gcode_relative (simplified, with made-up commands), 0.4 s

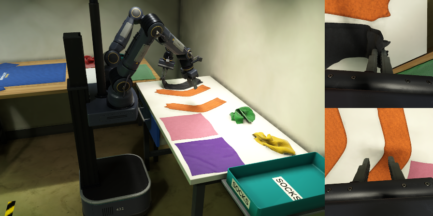R 505 -140 932, 33 9 -94, 25 -97 0, 39. L 422 210 878, -21 9 -97, -88 42 22, 6. Base. Camera -124 -1621 1568, 25 86 -44, 96 -28 1

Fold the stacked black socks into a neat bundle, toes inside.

T2 G91 G1 X22.3 Y-9.4 Z9.2 A2.2 B4.0 C3.0 S6.6
